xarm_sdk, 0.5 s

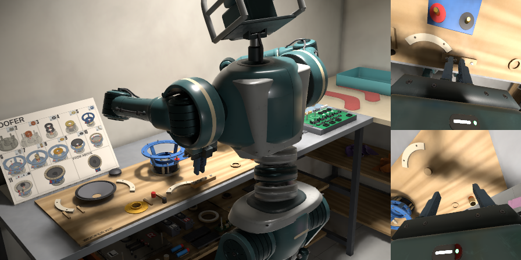R 477 -318 156, 0 0 -100, -39 -92 0, 77. L 332 -27 64, 20 -1 -98, -1 -100 1, 14. Base. Camera -816 885 776, 73 -58 -36, -63 -77 -6
right.set_servo_cartesian([477.5, -318.5, 156.0, 179.9, 0.1, -22.8])
right.set_gripper_position(591)
left.set_servo_cartesian([332.4, -27.2, 64.0, 179.5, -11.6, -0.7])
left.set_gripper_position(107)
base.move(0.0, 0.0, 0.0)

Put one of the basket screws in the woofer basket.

right.set_servo_cartesian([476.2, -323.3, 155.8, 179.7, 0.2, -22.6])
left.set_servo_cartesian([331.3, -27.4, 58.9, 179.3, -12.0, -0.7])
base.move(-0.1, 0.0, 0.0)
